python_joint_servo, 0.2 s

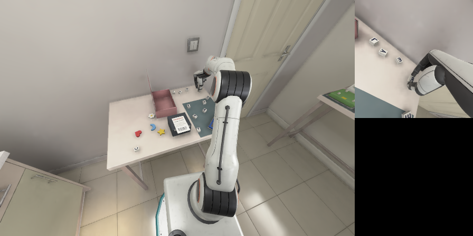R joints 18 38 73 10 42 -52, 805 -179 41, 0 -9 -100, 99 15 -1, 8, tips 21 46 176, 22 88 178, 10 63 89, -14 60 80, -31 59 73. Torso joints 430. Base. Camera 19 142 633, 64 -12 -76, -18 -98 0
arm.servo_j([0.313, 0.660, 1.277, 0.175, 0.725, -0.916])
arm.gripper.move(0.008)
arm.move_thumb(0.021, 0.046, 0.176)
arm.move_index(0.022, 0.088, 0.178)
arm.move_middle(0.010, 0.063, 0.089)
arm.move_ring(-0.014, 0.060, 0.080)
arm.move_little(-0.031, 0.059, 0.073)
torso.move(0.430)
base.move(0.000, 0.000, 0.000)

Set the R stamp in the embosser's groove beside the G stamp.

arm.servo_j([0.351, 0.599, 1.349, 0.240, 0.778, -1.069])
arm.gripper.move(0.000)
arm.move_thumb(0.022, 0.054, 0.175)
arm.move_index(0.023, 0.080, 0.176)
arm.move_middle(0.009, 0.064, 0.089)
arm.move_ring(-0.014, 0.061, 0.079)
arm.move_little(-0.030, 0.059, 0.073)
